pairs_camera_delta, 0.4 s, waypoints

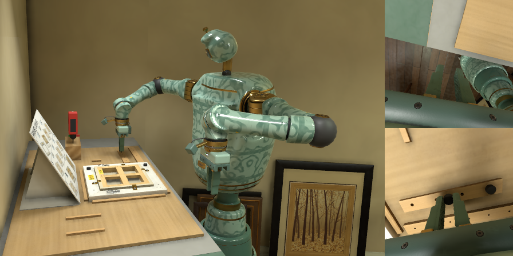R -354 101 1781, -6 97 22, -34 -22 91, 16. L 59 179 1057, -5 97 22, -36 -23 91, 21. Base. Camera 1450, 5 -97 -22

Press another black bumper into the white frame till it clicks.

R: position x=-1 y=+11 z=-142 rotation rx=+0.0 ry=+0.0 rz=-0.1 grip=-16 | L: position x=+0 y=+1 z=-1 | base forward=+0 left=+0 turn_left=+0.0
